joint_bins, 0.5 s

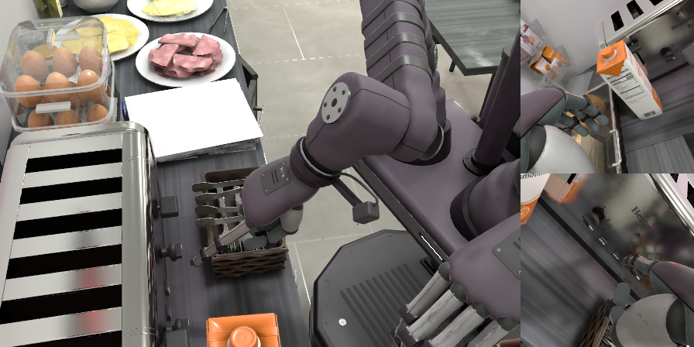R joints -44 41 13 83 -52 79 82, 535 148 101, -17 -13 -98, 96 -26 -13, 0, tips 27 84 95, 27 159 110, 6 32 67, -9 29 61, -18 16 80. L joints 5 -14 2 101 -17 55 -5, 470 400 226, 0 0 -100, -100 0 0, 114, tips 15 24 137, 21 -109 141, 4 -109 140, -13 -110 136, -28 -111 118. Torso joints 402. Camera 771 577 710, -31 -65 -70, -90 43 0

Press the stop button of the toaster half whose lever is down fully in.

130 130 127 130 127 124 129 0 128 128 127 128 128 128 128 128 128 128 128 128 128 131 120 128 128 128 128 128 128 128 255 128 128 128 128 128 128 128 128 128 128 128 128 128 128 128 128
